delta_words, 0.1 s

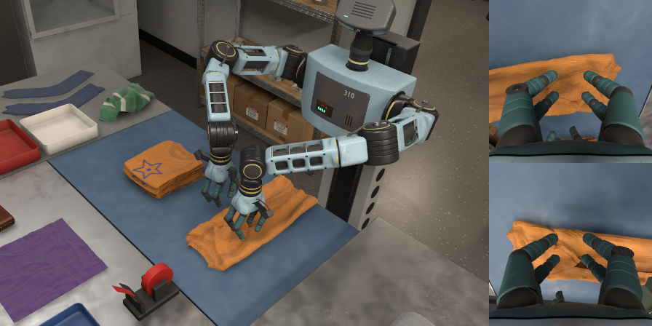R -13 904 1034, 2 100 0, 57 -1 82, 34, tips 19 -25 131, 19 25 132, -19 25 132, -19 -25 131. L 63 903 909, -1 100 0, -81 -1 -59, 36, tips 19 26 131, 19 -26 131, -19 -27 131, -19 26 131. Base. Camera 994, 4 60 80, 100 -7 0

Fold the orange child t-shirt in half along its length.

R left 19 near 37 cw 8 tipleft 1 open 2t500499500i500501500m500500500r500500500 L left 8 near 9 ccw 7 open 1t500499500i500500500m500500500r500500500 B500500500
